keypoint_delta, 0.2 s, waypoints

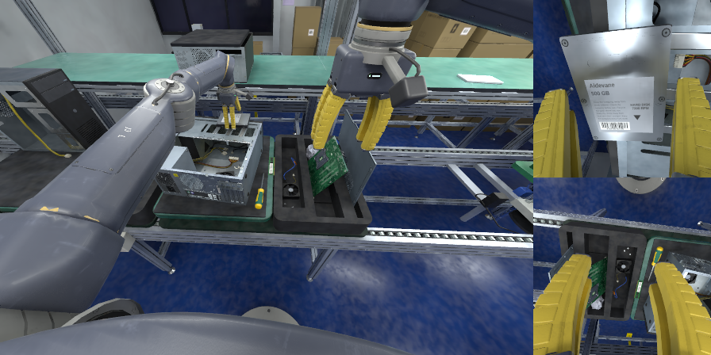R 146 211 289, 0 100 -1, -100 0 3, 71. L -159 443 793, 2 99 16, -8 16 -98, 110. Camera 1484, 0 74 68, 100 0 0

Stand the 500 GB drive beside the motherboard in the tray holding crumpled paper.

R500500500496500500505500500 L499505497501499496501504496
